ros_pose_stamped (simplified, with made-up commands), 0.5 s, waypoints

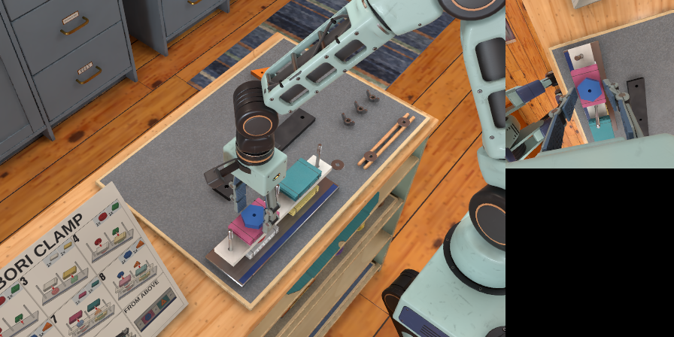R 409 169 125, 0 0 -100, 100 0 0, 59. Base. Camera -1 648 1064, 40 -47 -79, -75 -66 0
pose: {position: {x: 0.4092, y: 0.1692, z: 0.1254}, orientation: {x: -0.708, y: -0.707, z: 0.000, w: 0.000}}
gripper: {position: 0.0590}
base: {forward: 0.0000, left: 0.0000, turn_left: 0.000}

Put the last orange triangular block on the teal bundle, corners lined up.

pose: {position: {x: 0.4130, y: 0.1634, z: 0.1778}, orientation: {x: -0.716, y: -0.698, z: -0.001, w: 0.000}}
gripper: {position: 0.0591}
base: {forward: 0.0000, left: 0.0001, turn_left: 0.000}
